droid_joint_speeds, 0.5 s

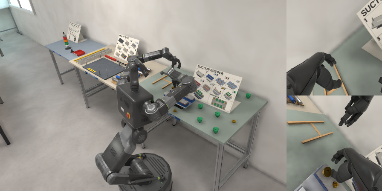R joints 114 4 -102 89 75 -59 63, 507 132 952, 0 0 -100, 87 50 0, 25, tips 10 33 122, 23 73 125, 6 73 125, -10 40 66, -21 39 59. L joints 112 46 -88 86 73 -77 46, 619 261 1043, 0 0 -100, -100 -9 0, 53, tips 15 -13 124, 23 -81 125, 7 -81 125, -10 -40 66, -21 -39 59. Torso joints 225. Base. Camera -576 -1288 2066, 39 74 -55, 85 -52 -11

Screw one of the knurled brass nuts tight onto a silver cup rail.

[0.02, -0.08, 0.00, 0.00, 0.00, -0.01, 0.05, 0.55, 0.011, -0.018, 0.004, 0.000, 0.000, 0.000, 0.000, 0.000, 0.000, 0.000, 0.000, 0.000, 0.000, 0.000, 0.000, 0.00, 0.00, 0.00, -0.01, 0.00, 0.01, -0.01, 0.45, 0.000, 0.000, 0.000, 0.000, 0.000, 0.000, 0.000, 0.000, 0.000, 0.000, 0.000, 0.000, 0.000, 0.000, 0.000, 0.000, 0.000, -0.001, -0.001]
